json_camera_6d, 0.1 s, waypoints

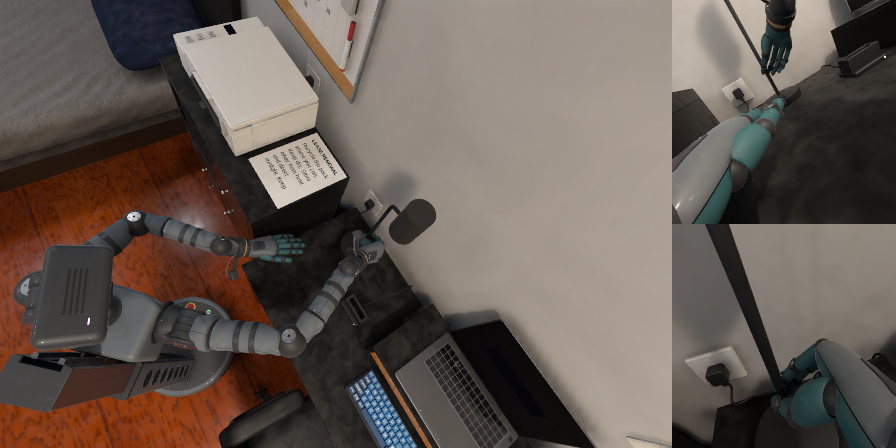R 115 43 1091, -14 -42 90, 98 4 17, 4, tips 15 38 124, 20 55 126, 4 59 125, -12 51 122, -28 53 109. L -206 130 1109, 30 44 85, -92 36 14, 29, tips 56 -104 74, 27 -141 100, 5 -154 102, -18 -145 97, -40 -123 85. Camera 1882, 18 -38 -91
{"right": {"position": [0.115, 0.043, 1.091], "rotation": [0.111, -0.909, -0.403, 0.984, 0.044, 0.172], "gripper": 0.004, "thumb": [0.015, 0.038, 0.124], "index": [0.020, 0.055, 0.126], "middle": [0.004, 0.059, 0.125], "ring": [-0.012, 0.051, 0.122], "little": [-0.028, 0.053, 0.109]}, "left": {"position": [-0.206, 0.130, 1.109], "rotation": [0.245, 0.821, -0.516, -0.923, 0.361, 0.136], "gripper": 0.029, "thumb": [0.056, -0.104, 0.074], "index": [0.027, -0.141, 0.100], "middle": [0.005, -0.154, 0.102], "ring": [-0.018, -0.145, 0.097], "little": [-0.040, -0.123, 0.085]}}

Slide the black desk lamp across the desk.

{"right": {"position": [0.098, 0.065, 1.079], "rotation": [0.128, -0.908, -0.399, 0.984, 0.066, 0.164], "gripper": 0.000, "thumb": [0.016, 0.051, 0.119], "index": [0.020, 0.045, 0.121], "middle": [0.004, 0.052, 0.123], "ring": [-0.013, 0.051, 0.122], "little": [-0.028, 0.053, 0.109]}, "left": {"position": [-0.206, 0.130, 1.109], "rotation": [0.246, 0.821, -0.515, -0.922, 0.362, 0.136], "gripper": 0.028, "thumb": [0.056, -0.104, 0.075], "index": [0.026, -0.142, 0.098], "middle": [0.004, -0.153, 0.102], "ring": [-0.018, -0.145, 0.097], "little": [-0.040, -0.123, 0.085]}}
